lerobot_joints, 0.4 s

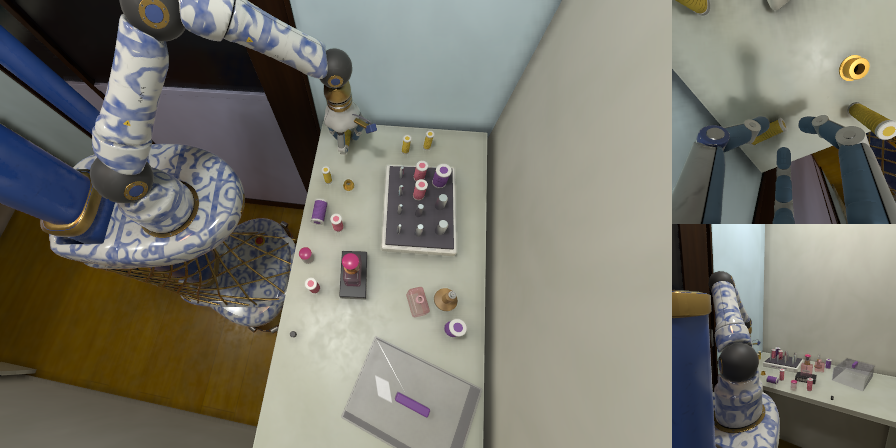R joints -48 42 -31 96 27 48 161, 508 216 56, 2 0 -100, -91 -41 -2, 39, tips 0 -28 147, 24 14 147, -24 14 147. Torso joints 525. Base. Camera 578 -327 831, -11 35 -93, 99 3 -10
{"j1.pos": -48.2, "j2.pos": 42.2, "j3.pos": -31.2, "j4.pos": 96.2, "j5.pos": 27.4, "j6.pos": 48.5, "j7.pos": 161.2, "grip.pos": 28, "thumb_x.pos": 0.0, "thumb_y.pos": -27.7, "thumb_z.pos": 146.8, "index_x.pos": 23.8, "index_y.pos": 14.1, "index_z.pos": 146.9, "middle_x.pos": -24.2, "middle_y.pos": 13.7, "middle_z.pos": 147.0, "t1.pos": 525.2, "forward.pos": 0.0, "left.pos": 0.0, "turn_left.pos": 0.0}

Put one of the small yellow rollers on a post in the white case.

{"j1.pos": -48.8, "j2.pos": 42.8, "j3.pos": -31.5, "j4.pos": 95.7, "j5.pos": 27.5, "j6.pos": 49.3, "j7.pos": 163.0, "grip.pos": 28, "thumb_x.pos": 0.0, "thumb_y.pos": -27.3, "thumb_z.pos": 146.8, "index_x.pos": 23.2, "index_y.pos": 13.2, "index_z.pos": 146.1, "middle_x.pos": -24.0, "middle_y.pos": 13.3, "middle_z.pos": 146.9, "t1.pos": 525.2, "forward.pos": 0.0, "left.pos": 0.0, "turn_left.pos": 0.0}
